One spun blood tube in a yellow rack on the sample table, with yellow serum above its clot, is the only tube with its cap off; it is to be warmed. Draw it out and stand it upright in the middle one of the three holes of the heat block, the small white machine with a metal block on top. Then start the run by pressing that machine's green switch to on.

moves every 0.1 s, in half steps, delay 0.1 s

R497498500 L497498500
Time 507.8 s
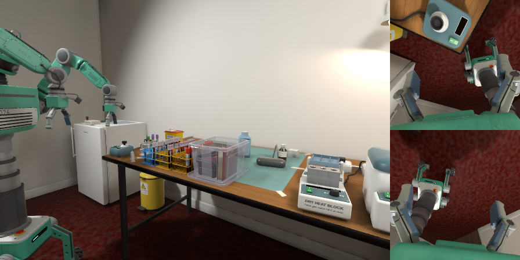C508 R353527469500600500505500400116e299429419 L368537570500600500505500400116e299432580

B501499501
B503495503
B505490507
R500498497 L500496497 B508484511
B511479515
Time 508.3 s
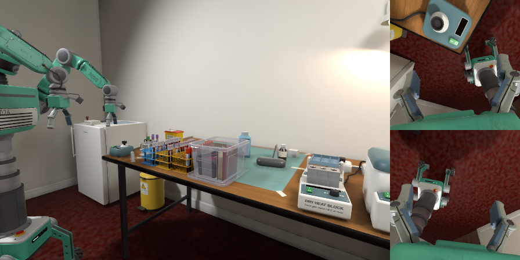C508 R355527468500600500506500400116e301429418 L368537570500600500506500400116e300432578

B514474518
B516470521
B519466524
B522462527
B524459530
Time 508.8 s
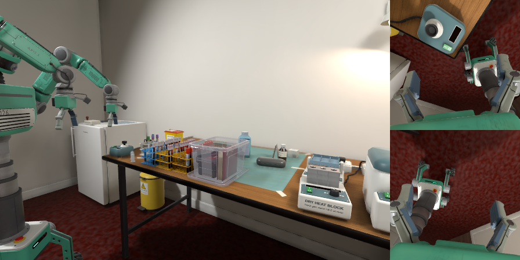C508 R368527461500600500514500401116e316430408 L373537563500600500514500401116e303432568

B526455534
B528451536
B530447538
B532444540
B534442542
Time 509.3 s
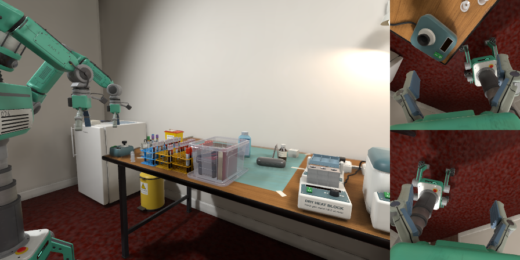C508 R392527453500600500528500404116e351430392 L382537555500600500528500404116e314432548

B535441543
B536439544
B536437545
B537436546
B538436547
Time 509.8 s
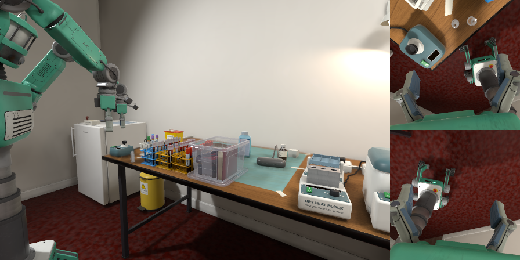C508 R419527448500600500542500409116e383429382 L394537547500600500542500409116e325432532

B538436547
B538435547
B537436547
B537437546
B536438545
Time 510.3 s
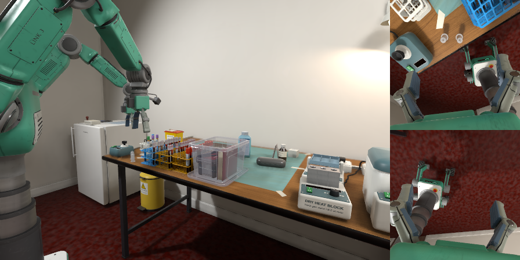C508 R450527447500600500557500418116e426429376 L408537540500600500557500418116e343432513

B535440543
B534442542
B532444540
B530447538
B529450536
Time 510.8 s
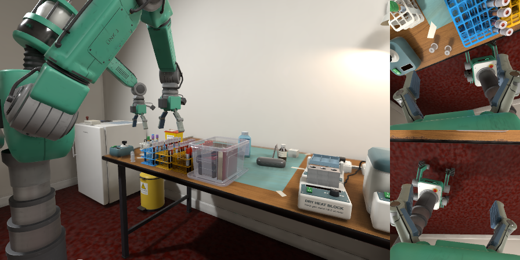C508 R479527451500600500570500428116e467429378 L423537536500600500570500428116e363432499

B527454534
B524457531
B522461528
B520465525
B517470522
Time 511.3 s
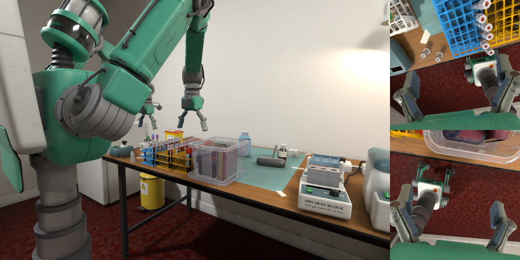C508 R499527457500600500578500437116e497429383 L433537535500600500578500437116e379432491

B514474519
B511479515
B509484511
B506489508
B503494505
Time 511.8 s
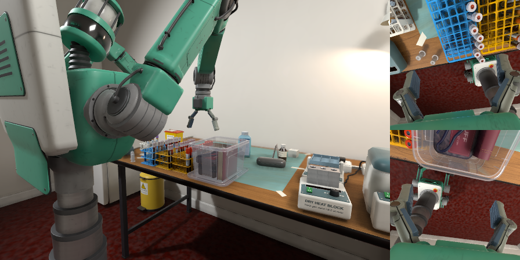C508 R509527460500600500581500442116e513429388 L439537535500600500581500442116e388432487

hold
hold
hold
hold
hold
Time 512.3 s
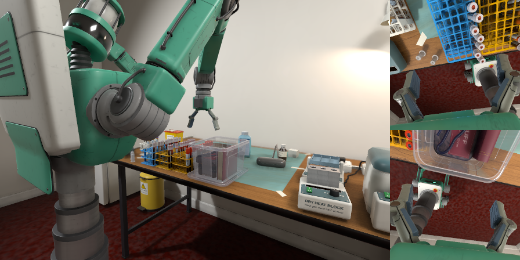C508 R509527461500600500582500442116e514429388 L438537535500600500582500442116e388432487

hold
hold
hold
R492498512500500500494
R483500528500500500482
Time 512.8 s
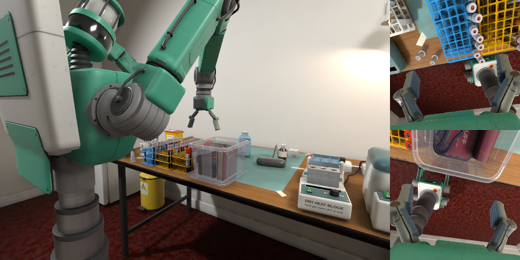C508 R509527461500600500582500442116e515429388 L439537535500600500581500442116e389432487

R470502551
R461502570500500500468
R454502585
R450504592501500499460
R449504594e469540585
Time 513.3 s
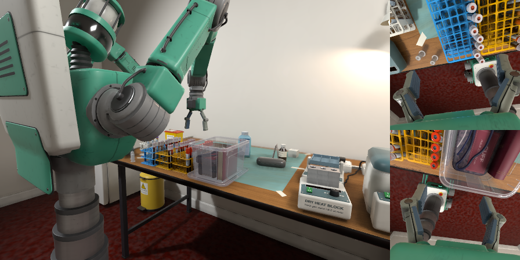C508 R499529481500600499582500442070e507434407 L439537535500600500581500442116e389432487

R449504594501500501485
R451506593501500501500
R451506593503500500480
R449510594
R453518589501500499490
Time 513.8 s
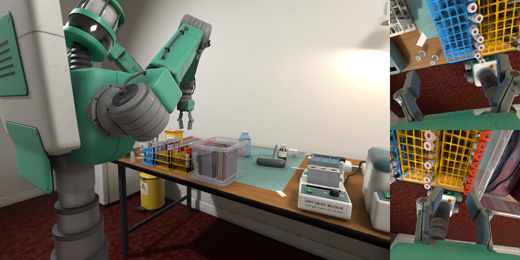C508 R486531507500600499582500442037e496448428 L439537535500600500581500442116e389432487

R462538573
R472550553
R486548528
R498536509
R503518500
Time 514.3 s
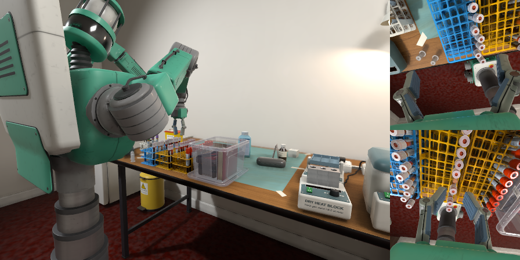C508 R479542520500600499582499442032e489461439 L438537535500600500581500442116e389432487

R501504496
hold
hold
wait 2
R501496496
R503494494
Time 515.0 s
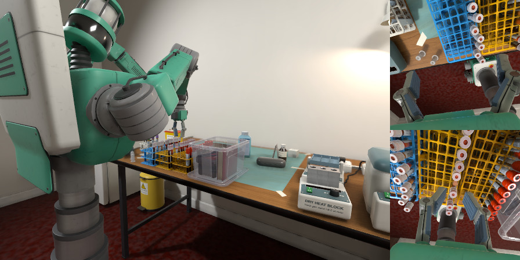C508 R479544520500600500582500442032e489462440 L438537535500600500581500442116e389432487

hold
hold
hold
R498510496
R497524497501498501500e510524509
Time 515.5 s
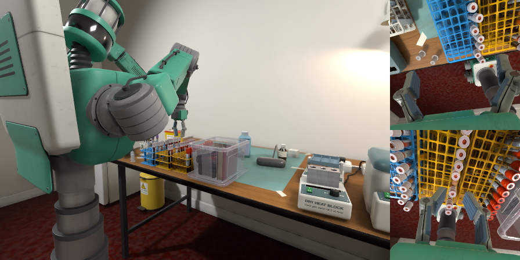C508 R479543520500600500582500442032e489461439 L438537535500600500581500442116e389432487

R499536499
R500542497
R500544494
R498540496
R501534499
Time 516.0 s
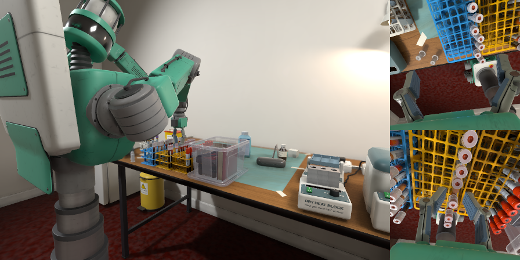C508 R479554520500600500582500443032e490466441 L438537535500600500581500442116e389432486

R503528497
R501520496
R498516496
R500508497
hold
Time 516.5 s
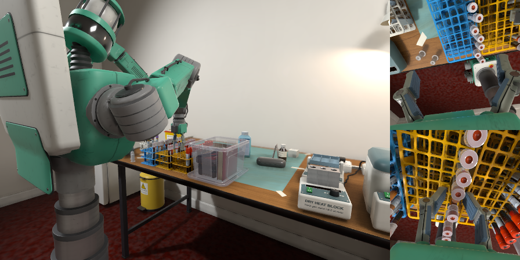C508 R479562520500600500582500443032e490470443 L438537535500600500581500442116e389432486

hold
R501496499500500500478
hold
hold
hold
hold
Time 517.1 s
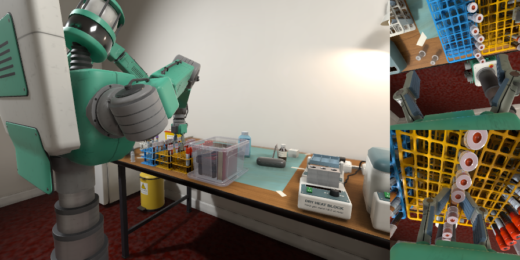C508 R479562520500600500582500443015e490471443 L438537535500600500581500442116e389432487

hold
R501498496500500500494
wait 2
R500482497
R500466497
R500448497
R500438494
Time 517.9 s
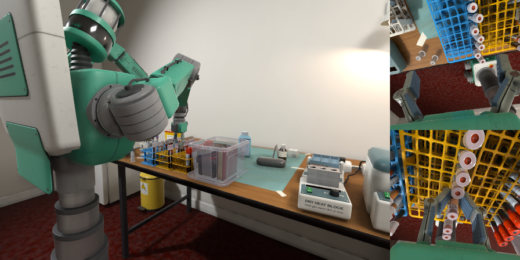C508 R479559520500600500582500443015e490469443 L438537535500600500581500442116e389432487

R500418497
R500402497
R500390497e501470484
R503386494
R513388488
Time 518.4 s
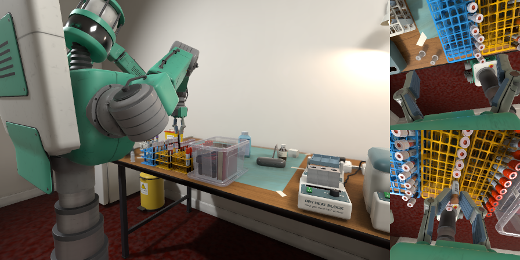C508 R479533520500600500582500443015e489457437 L438537535500600500581500442116e389432487

R527398479
R550420462
R575448446499498501500
R589474437499496501500
R594490434e568478448
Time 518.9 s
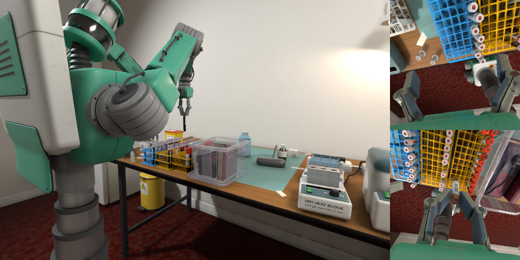C508 R489513513500600500582500443015e495447428 L438537535500600500581500442116e389432487

R594496434500498500500e566484447
R591498434e561488447
R591496434500498500500e557490449
R591496434e555494450
R593496435499498499500e552498450
